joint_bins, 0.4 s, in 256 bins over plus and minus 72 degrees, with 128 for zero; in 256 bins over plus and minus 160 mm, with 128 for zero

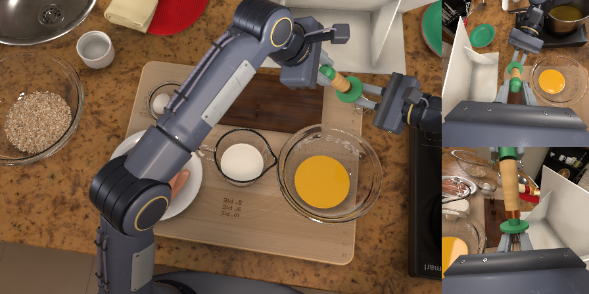R joints 40 28 37 85 31 56 63, 567 -194 1082, 39 81 -44, 90 -24 37, 17. L joints -37 41 -5 47 10 76 115, 541 -115 1196, 18 -56 -81, -97 2 -23, 26. Torso joints 470. Base. Camera 119 3 1914, 33 7 -94, 14 -99 -2

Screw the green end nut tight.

128 128 128 128 128 128 128 0 134 129 141 126 118 129 53 0 128 128 128 128
